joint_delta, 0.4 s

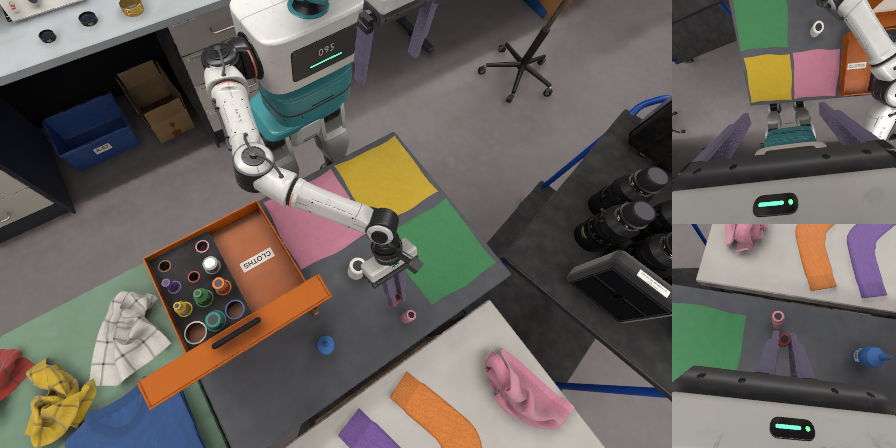R joints 92 20 -98 54 -104 63 43, 735 -178 953, 50 -2 -87, -5 -100 0, 18. L joints 151 -5 -113 45 -27 115 -128, 373 -9 1338, 0 0 -100, 0 -100 0, 128. Torso joints 363. Base. Camera 758 -439 1849, -29 26 -92, 58 81 5

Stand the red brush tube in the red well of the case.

R581574486657509571596497 L500499500498500501500500 B500500500
